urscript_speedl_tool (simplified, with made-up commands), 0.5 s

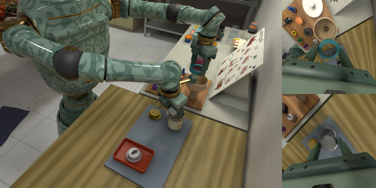R 156 562 551, 25 95 18, 58 0 -82, 57. L 267 478 726, 0 100 -1, 35 0 -94, 65. Base. Camera 692, 3 66 75, 100 -5 0

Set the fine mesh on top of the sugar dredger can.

right: speedl(in_tool([0.002, 0.001, -0.003, 0.00, 0.00, 0.00]), a=5)
right: rq_move(168)
left: speedl(in_tool([0.000, 0.000, 0.000, 0.00, 0.00, 0.00]), a=5)
left: rq_move(124)
set_base([0.000, 0.000, 0.000])
